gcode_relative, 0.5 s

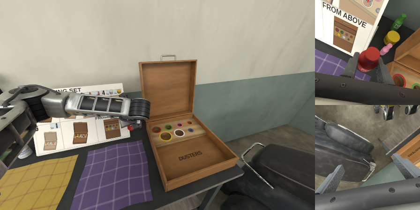R 271 -379 387, 0 0 -100, 0 100 0, 110. L 478 248 129, 49 51 -71, 72 -70 0, 37. Base. Head 15 30. Camera 128 23 451, 84 22 -50, 25 -97 0

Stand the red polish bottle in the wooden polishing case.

T2 G91 G1 X63.8 Y-93.9 Z10.7 A0.3 B-0.2 C-5.8 S0.0
